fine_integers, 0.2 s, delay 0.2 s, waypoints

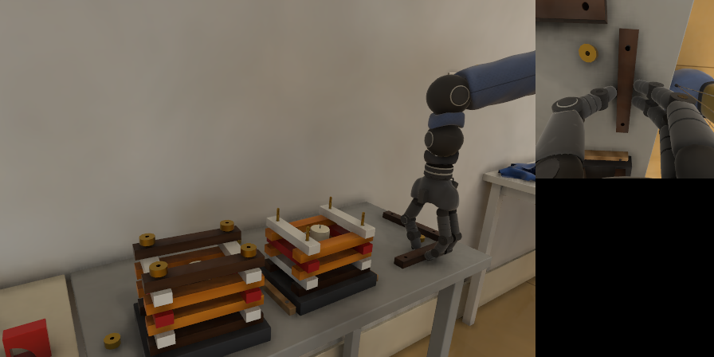R 510 -494 29, 0 0 -100, -96 29 0, 27, tips 0 -25 177, 15 24 178, -15 24 178. Base. Camera 261 379 456, 63 -72 -31, -75 -66 2
51041,-49401,2886,-18709,25215,-36,2659,0,-2527,17661,1517,2401,17806,-1517,2363,17846,0,0,0

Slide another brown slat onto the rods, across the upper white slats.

51075,-49373,2244,-18671,25230,-114,563,0,-277,16742,1517,589,17136,-1517,478,17162,-5,13,4
